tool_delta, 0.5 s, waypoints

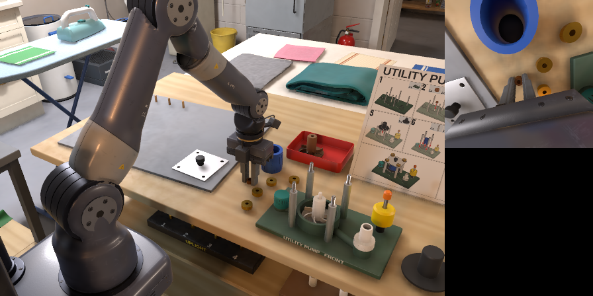R 49 639 870, 0 100 0, 82 0 -57, 17. Base. Camera 651, -2 53 85, 100 4 0

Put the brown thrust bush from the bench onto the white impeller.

R474594373500500500483
